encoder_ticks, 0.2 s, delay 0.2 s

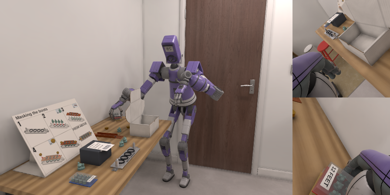R joints 66 20 -22 81 2 -88 50, 637 -263 22, 0 0 -100, 81 -59 0, 52, tips 15 13 125, 21 79 125, 4 81 125, -13 82 122. L joints 69 52 -28 127 47 -97 45, 492 226 168, 0 0 -100, -100 0 0, 96, tips 15 12 123, 21 -106 124, 4 -106 125, -12 -107 122. Torso joints 410. Base. Camera 1918 861 511, -82 -53 -19, -54 84 -1
2803,2274,1796,2971,2065,1047,2614,52,15,13,125,21,79,125,4,81,125,-13,82,122,2836,2638,1730,3490,2587,940,2561,96,15,12,123,21,-106,124,4,-106,125,-12,-107,122,410,0,0,2048

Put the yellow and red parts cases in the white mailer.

2766,2227,1855,2945,2015,1062,2566,37,15,25,123,21,73,125,4,78,124,-13,81,122,2795,2612,1745,3472,2567,930,2537,96,15,12,123,21,-106,124,4,-106,125,-12,-107,122,450,0,0,2048
